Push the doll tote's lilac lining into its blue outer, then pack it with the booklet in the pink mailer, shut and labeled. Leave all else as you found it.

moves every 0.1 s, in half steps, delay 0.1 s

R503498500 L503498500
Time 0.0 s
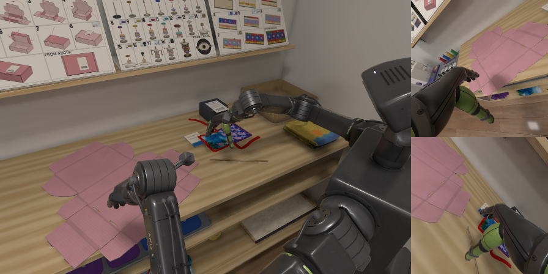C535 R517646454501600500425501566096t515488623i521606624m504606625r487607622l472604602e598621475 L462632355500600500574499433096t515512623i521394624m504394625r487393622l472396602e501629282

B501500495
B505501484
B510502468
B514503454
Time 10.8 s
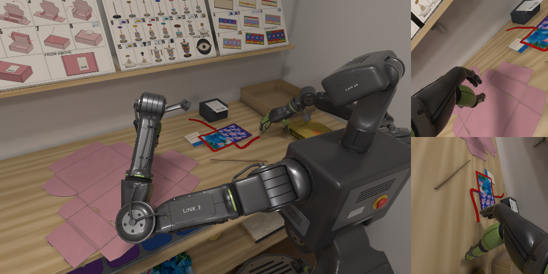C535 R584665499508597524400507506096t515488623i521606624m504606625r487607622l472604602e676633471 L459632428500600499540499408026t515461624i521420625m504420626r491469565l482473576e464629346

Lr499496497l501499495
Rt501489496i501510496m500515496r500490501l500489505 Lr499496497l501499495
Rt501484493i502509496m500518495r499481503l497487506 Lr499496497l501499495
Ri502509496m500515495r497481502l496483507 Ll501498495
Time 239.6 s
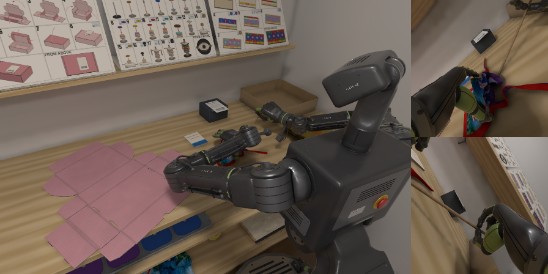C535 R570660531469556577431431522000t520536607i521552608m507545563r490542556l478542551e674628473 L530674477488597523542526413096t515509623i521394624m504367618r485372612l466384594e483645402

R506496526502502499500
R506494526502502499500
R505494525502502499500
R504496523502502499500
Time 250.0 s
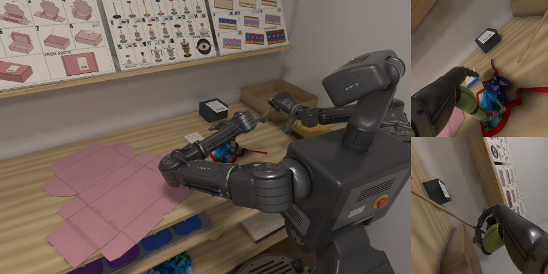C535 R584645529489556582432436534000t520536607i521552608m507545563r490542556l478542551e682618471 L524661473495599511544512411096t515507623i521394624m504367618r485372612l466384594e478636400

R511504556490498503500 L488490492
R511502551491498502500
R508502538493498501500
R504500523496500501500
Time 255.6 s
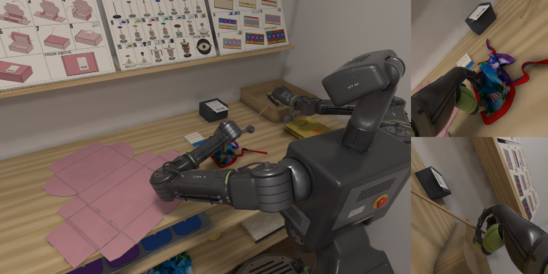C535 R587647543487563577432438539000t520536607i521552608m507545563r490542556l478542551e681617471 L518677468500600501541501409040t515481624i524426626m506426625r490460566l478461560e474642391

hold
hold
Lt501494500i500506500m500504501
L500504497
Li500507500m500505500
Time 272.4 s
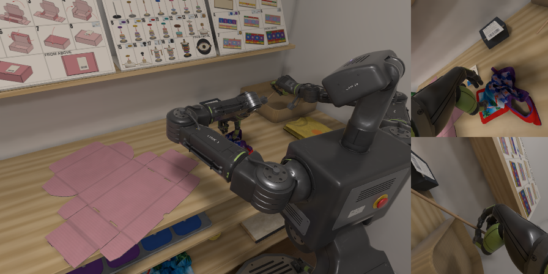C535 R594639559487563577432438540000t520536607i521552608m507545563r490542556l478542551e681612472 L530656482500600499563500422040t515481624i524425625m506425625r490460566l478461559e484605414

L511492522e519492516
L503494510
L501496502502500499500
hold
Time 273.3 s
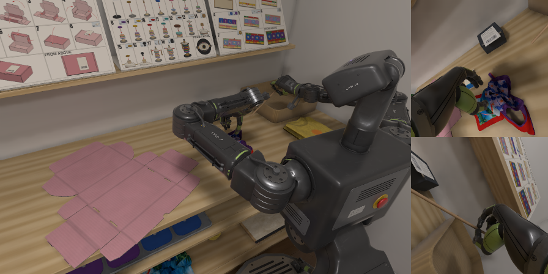C535 R594639559487563577432438540000t520536607i521552608m507545563r490542556l478542551e681612472 L532655487500600500563500422040t515481624i524425625m506425625r490460566l478461559e488604417

R485484458503504495500
R479480444505506493500
R476478437506508492500
R476478434506508492500
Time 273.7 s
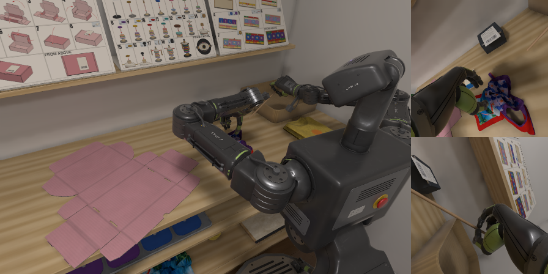C535 R591636549492561579431439540000t520536607i521552608m507545563r490542556l478542551e681610471 L532655486500600500563500422040t515481624i524425625m506425625r490460566l478461559e488604417

R476478431506508492500
R476478434506508492500
R476478434506506492500e478484511
R476480434505506491500e472482513
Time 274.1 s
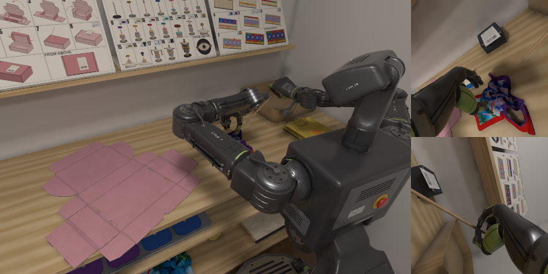C535 R586631533501557582430442541000t520536607i521552608m507545563r490542556l478542551e678608473 L532655487500600500563500422040t515481624i524425625m506425625r490460566l478461559e488604417

R475484440505506491500e463486515
R475490448505506493500e459490516
R475498458503506495500
R474504467502504496500
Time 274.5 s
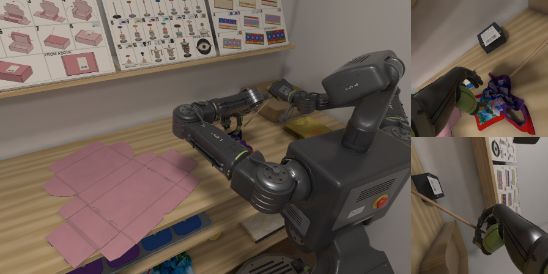C535 R581629523507554584429444542000t520536607i521552608m507545563r490542556l478541551e673606475 L532655486500600500563500422040t515481624i524425625m506425625r490460566l478461559e488604417

R477510472502502496500
R475510474503502497500
R477510475503502497500
R478508477502502496500
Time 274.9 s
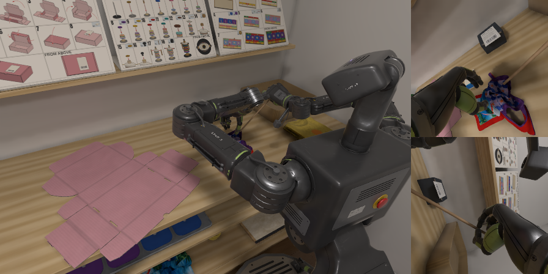C535 R576631517510552585428445543000t520536607i521552608m507545563r490542556l478542551e665606478 L532655487500600500563500422040t515481624i524425625m506425625r490460566l478461559e488604417

R485506482500502497500
R490504488
R494500492
hold
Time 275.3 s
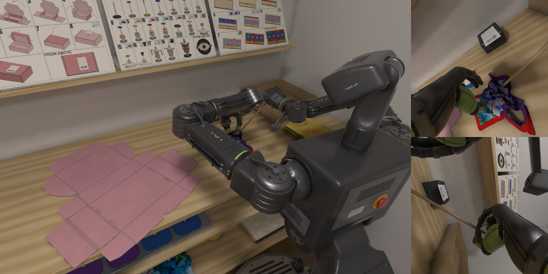C535 R573633514512552585428446543000t520536607i521552608m507545563r490542556l478542551e659607480 L532655486500600500563500422040t515481624i524425625m506425625r490460566l478461559e488604417

R502498499
hold
hold
hold
L496498495503502497500
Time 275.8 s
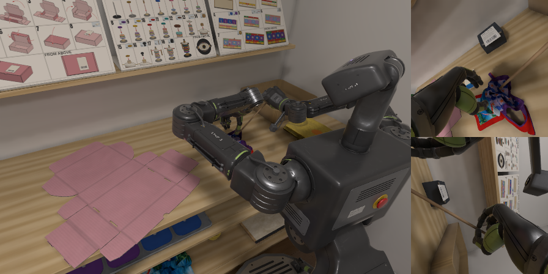C535 R573633514512552585428446543000t520536607i521552608m507545563r490542556l478542551e659607480 L532655486500600500563500422040t515481624i524425625m506425625r490460566l478461559e488604417

L491498492505506493500
R497498497501500502500 L484498487508510488500
R496500495501498504500 L480498485513512484500
R495504494498496507500 L481500484511510485500
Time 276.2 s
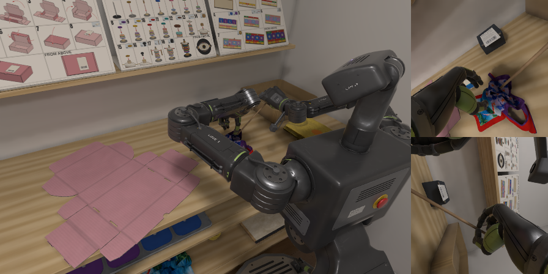C535 R573633514511552585428445543000t520536607i521552608m507545563r490542556l478542551e659608480 L530655485507600505559500419040t515481624i524425625m506425625r490460566l478461559e481606411

R494506492498496510500e503502500 L487500488508508488500
R491508492 L492498494
R488510492498498504500 L497498497503502497500
R488510492
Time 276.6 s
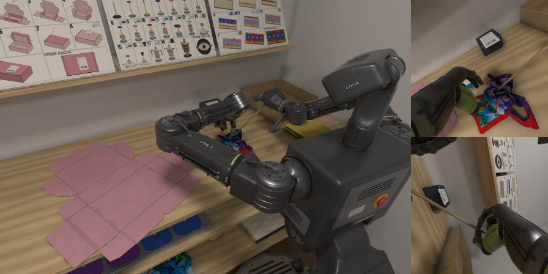C535 R571635513507553585430442542000t520536607i521552608m507545563r490542556l478542551e659608480 L527655483514599509555500417040t515481624i524425625m506425625r490460566l478461559e477607406

R489506491
R494504492
R496504495
hold
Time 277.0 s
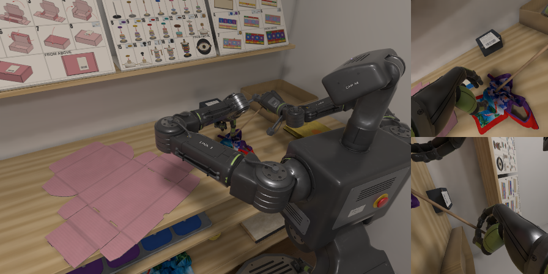C535 R569637511506554584430442542000t520536607i521552608m507545563r490542556l478542551e656610481 L527655483514598510555500416040t515481624i524425625m506425625r490460566l478461559e477608406

hold
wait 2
R503496497
R505494496
R506494495
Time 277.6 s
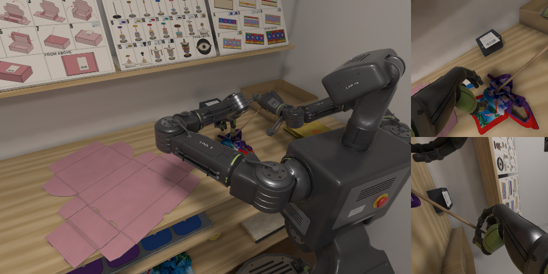C535 R569637511506554584430442542000t520536607i521552608m507545563r490542556l478542551e656610481 L527655483514598510555500416040t515481624i524425625m506425625r490460566l478461559e477608406

R505496493
R499500493
R494504492
R494506492
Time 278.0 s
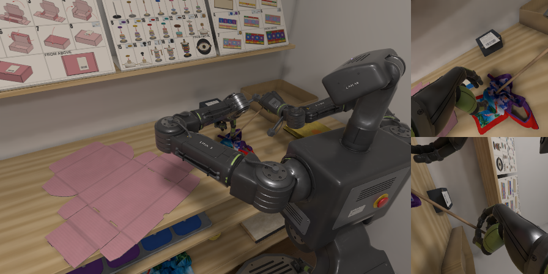C535 R569637510506554584430442542000t520536607i521552608m507545563r490542556l478542551e657610481 L527655483514598510555500416040t515481624i524425625m506425625r490460566l478461559e477608406

R495504494
hold
hold
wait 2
R497500500
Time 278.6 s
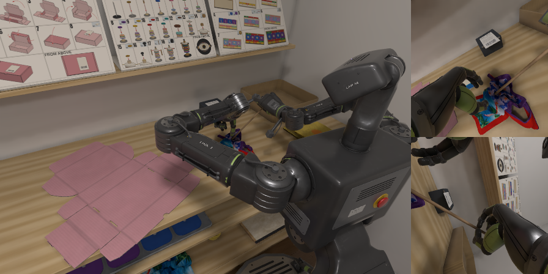C535 R568638509506554584430442542000t520536607i521552608m507545563r490542556l478542551e655611481 L527655483514598510555500416040t515481624i524425625m506425625r490460566l478461559e477608406

R494502500501498502500
R494506500500498503500
R492508499498498501500
R489508499498496501500
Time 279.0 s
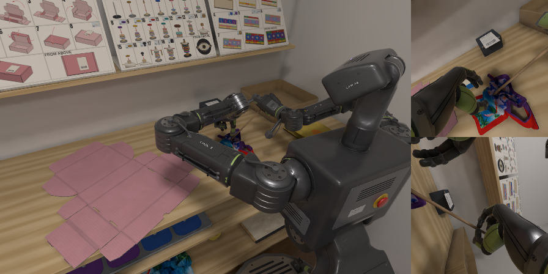C535 R567640510504554584431441542000t520536607i521552608m507545563r490542556l478542551e655612481 L527655483514598510555500416040t515481624i524425625m506425625r490460566l478461559e477608406

R487510497500496503500
R489510496498498504500
R489512496497498503500
R489512496497496503500
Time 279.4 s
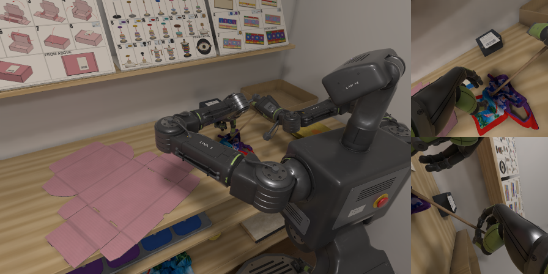C535 R564642510501555583431440541000t520536607i521552608m507545563r490542556l478542551e653614481 L527655483514598510555500416040t515481624i524425625m506425625r490460566l478461559e477608406

R488512495500496503500e494502502
R488510495500496503500
R489510496
R492506496498498504500
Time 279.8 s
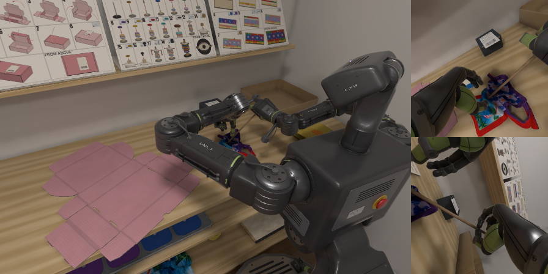C535 R561645509498556583431440539000t520536607i521552608m507545563r490542556l478542551e651615482 L527655483514598510555500416040t515481624i524425625m506425625r490460566l478461559e477609406

R495506497
R497502497
hold
hold
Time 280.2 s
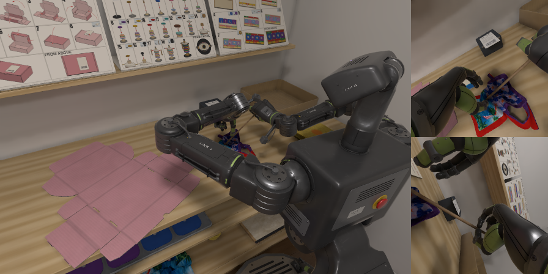C535 R560647509497557582432439539000t520536607i521552608m507545563r490542556l478542551e650616482 L527655483514598510555500416040t515481624i524425625m506425625r490460566l478461559e477608406

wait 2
R504494502
R511488507
R519478513
R524472516
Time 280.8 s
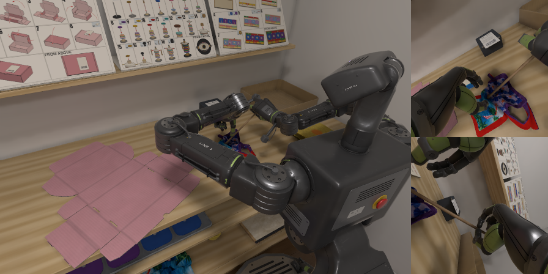C535 R561645510497557582431439539000t520536607i521552608m507545563r490542556l478542551e652616482 L527655483514598510555500416040t515481624i524425625m506425625r490460566l478461559e477608406

R528466518
R530466520
R532468523500498500500e543476490
R536468527 L502498499
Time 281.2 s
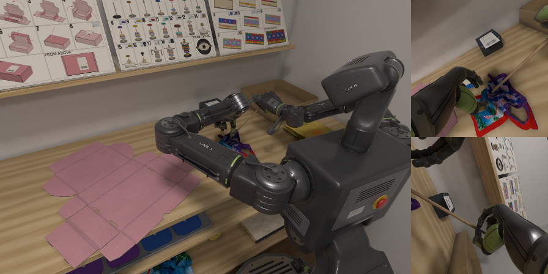C535 R567639514497557582431439539000t520536607i521552608m507545563r490542556l478542551e659612480 L527655483514598510555500416040t515481624i524425625m506425625r490460566l478461559e477608406

R542472538497498503500 L508500504
R549482545495498504500 L518504506
R554480551497498505500 L527500511500500500500
R556482555495498504500 L537502516
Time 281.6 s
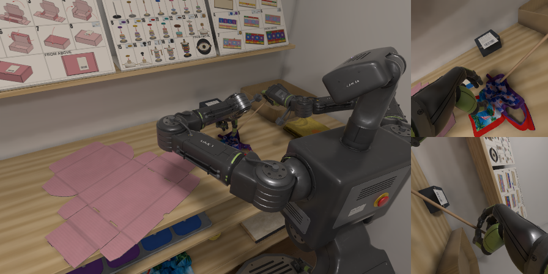C535 R578633525494559581432438540000t520536607i521552608m507545563r490542556l478542551e675609475 L531655485515598510555500416040t515481624i524425625m506425625r490460566l478461559e479608409

R557488559494496505500 L541506518
R556498563494496505500e545498473 L540506516
R552510568495496507500e534502479 L533504514e526500525
R548516572494494508500 L523502509
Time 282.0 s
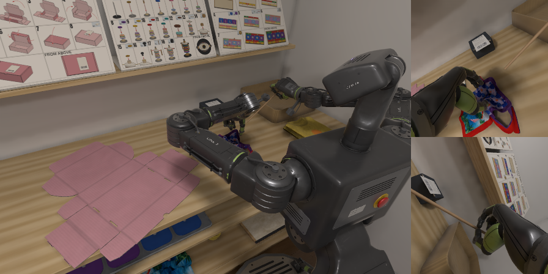C535 R590634539489562578433438541000t520536607i521552608m507545563r490542556l478542551e685609469 L539657489514599509555500416040t515481624i524425625m506425625r490460566l478461559e485609415

R546520574492494506500 L512498505
R543524566492494506500
R531516550
R520508530498498504500
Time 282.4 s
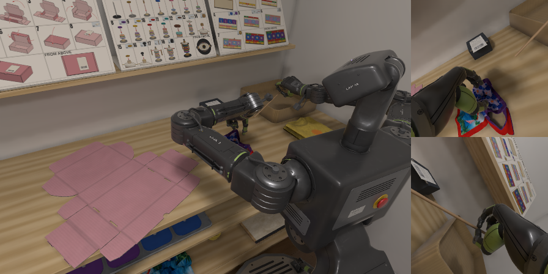C535 R599638553484566574435437542000t520536607i521552608m507545563r490542556l478542551e687611468 L541657490514599509555500416040t515481624i524425625m506425625r490460566l478461559e487609417

R507502512498498501500
hold
R499496498
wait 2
L500502500497500505500
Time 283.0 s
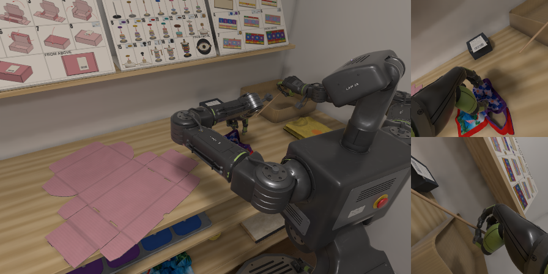C535 R601639556482566573435437542000t520536607i521552608m507545563r490542556l478542551e687612468 L541657490514598510555500416040t515481624i524425625m506425625r490460566l478461559e487609417

L500508500493500511500
L500518503492500512500
L500528503493500511500
L503534503497500505500
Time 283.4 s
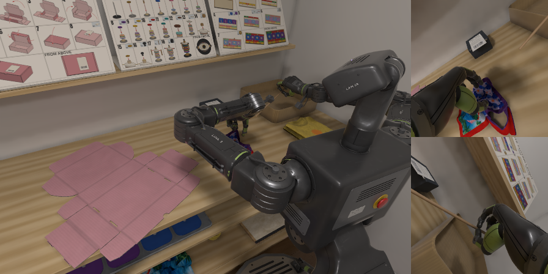C535 R601639556483566573435437542000t520536607i521552608m507545563r490542556l478542551e687612468 L541661491507600505555500416040t515481624i524425625m506425625r490460566l478461559e490609420

L504536505
L503532510
L507522518
L510518521
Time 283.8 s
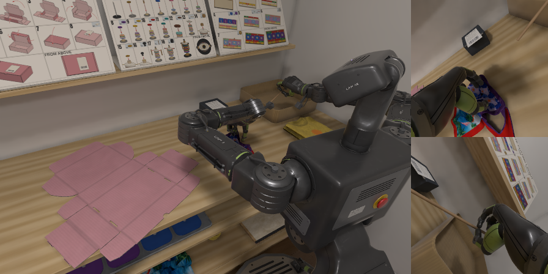C535 R600639556483566573435437542000t520536607i521552608m507545563r490542556l478541551e687612468 L542668493506600504555500416040t515481624i524425625m506425625r490460566l478461559e493613422

L510516521
L508516519
L507520515
L506522513e517508511
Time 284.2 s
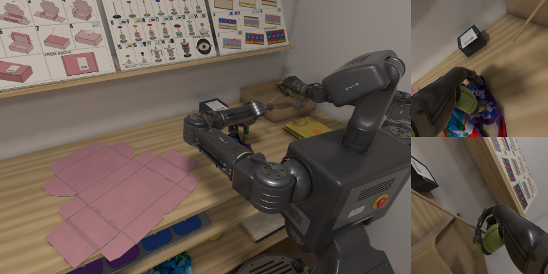C535 R600639556483566573435437542000t520536607i521552608m507545563r490542556l478542551e687612468 L544672497506600504555500416040t515481624i524425625m506425625r490460566l478461559e496615424

L506520513
L506514510
L504510507
L505504509
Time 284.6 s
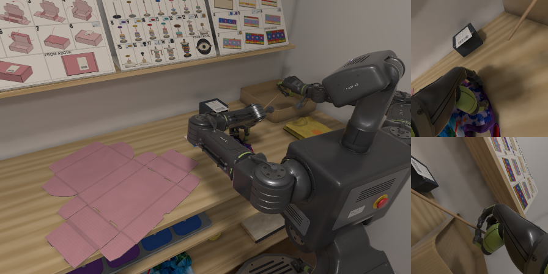C535 R600639556483566573435437542000t520536607i521552608m507545563r490542556l478542551e687612468 L545677501506600504555500416040t515481624i524425625m506425625r490460566l478461559e499617426

L509502514
L513500518
L515500521
L515500524
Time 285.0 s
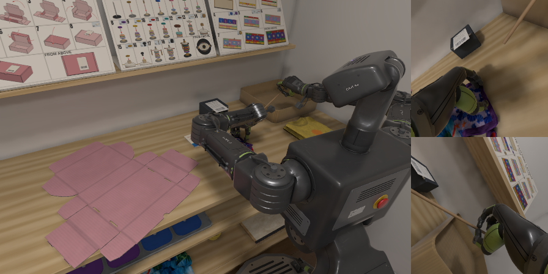C535 R601639556483566573435437542000t520536607i521552608m507545563r490542556l478542551e687612468 L548677505506600504555500416040t515481624i524425625m506426625r490460566l478461559e504618429

L514500522
L511500517m500499501
L509500511
L504500505m501498501
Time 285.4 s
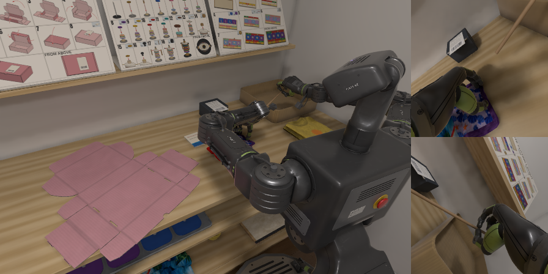C535 R601639556483566573435437542000t520536607i521552608m507545563r490542556l478542551e687612468 L550677509506600504555500416040t515481624i524425625m506427625r490460566l478461559e508619431

hold
Lt500500501
hold
Lt500495500i500506500m500504500
L499496498t500494500i500510500
